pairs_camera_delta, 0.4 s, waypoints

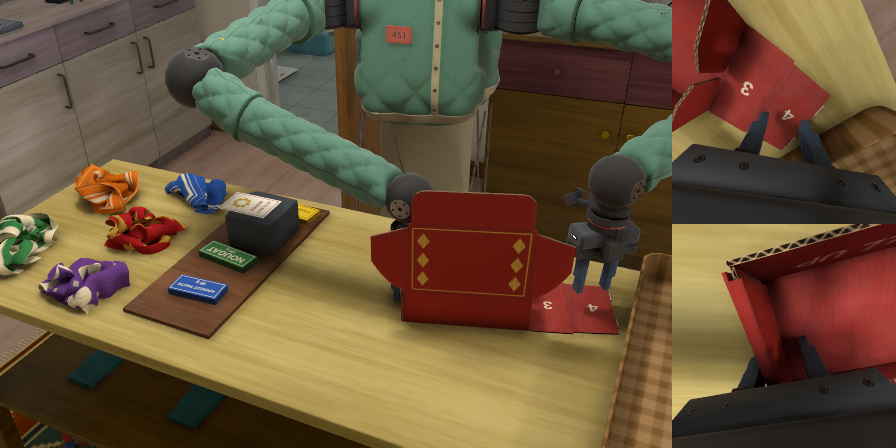R 141 133 1327, 6 85 52, 98 4 -17, 41. L 461 107 1265, -1 86 52, 98 -10 18, 42. Base. Camera 825, -4 -85 -52

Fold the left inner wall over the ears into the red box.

R: position x=+1 y=+9 z=+7 rotation rx=-0.1 ry=-0.4 rz=+0.5 grip=+1 | L: position x=+25 y=+22 z=+2 rotation rx=+0.6 ry=+17.2 rz=+12.0 | base forward=+0 left=+0 turn_left=+0.1
